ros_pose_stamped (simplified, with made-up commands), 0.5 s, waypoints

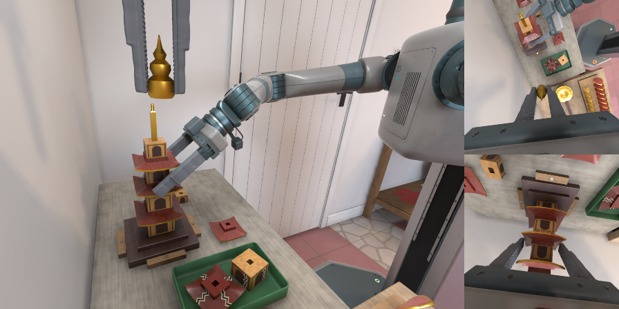R 666 318 155, 58 51 -64, -66 75 0, 91. L 543 487 377, 0 1 -100, -88 -47 0, 26. Base. Camera 403 718 396, 22 -91 -35, -96 -26 6
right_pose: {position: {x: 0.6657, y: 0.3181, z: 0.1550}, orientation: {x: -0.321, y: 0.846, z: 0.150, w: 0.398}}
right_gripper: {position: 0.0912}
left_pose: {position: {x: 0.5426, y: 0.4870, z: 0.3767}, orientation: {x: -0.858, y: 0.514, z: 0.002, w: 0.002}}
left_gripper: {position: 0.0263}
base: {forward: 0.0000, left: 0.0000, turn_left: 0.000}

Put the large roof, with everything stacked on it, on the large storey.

right_pose: {position: {x: 0.6657, y: 0.3181, z: 0.1470}, orientation: {x: -0.318, y: 0.849, z: 0.147, w: 0.396}}
right_gripper: {position: 0.0812}
left_pose: {position: {x: 0.5421, y: 0.4866, z: 0.3769}, orientation: {x: -0.858, y: 0.514, z: 0.002, w: 0.002}}
left_gripper: {position: 0.0004}
base: {forward: 0.0007, left: -0.0002, turn_left: -0.001}
